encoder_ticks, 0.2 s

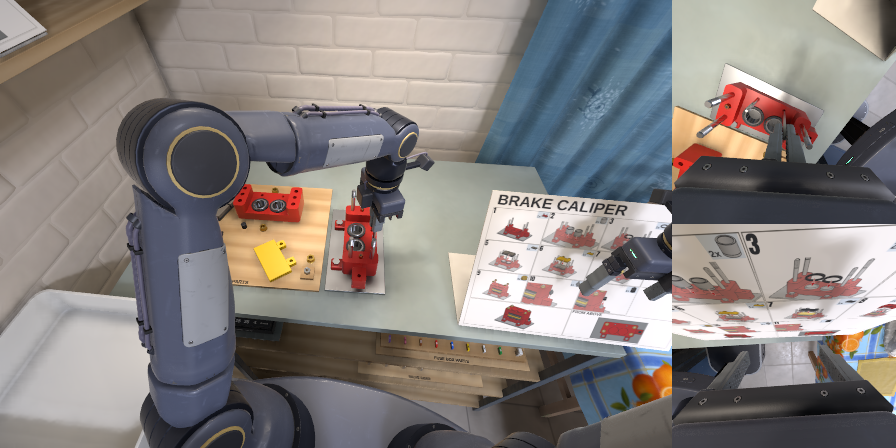R joints -33 13 -65 95 -5 69 -36, 382 -420 991, 0 0 -100, 12 -99 0, 100. L joints -30 37 1 84 -19 71 -23, 469 13 963, 0 0 -100, -88 -47 0, 5. Torso joints 452. Base. Head 12 50. Camera 48 14 1461, 62 13 -77, 20 -98 0
1677,2200,1304,3127,1987,2830,1633,100,1707,2473,2055,2999,1837,2850,1781,5,452,0,0,2048,2180,2620

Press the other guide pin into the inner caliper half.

1677,2200,1304,3127,1986,2830,1633,100,1709,2478,2055,3007,1836,2838,1783,0,452,0,0,2048,2181,2620
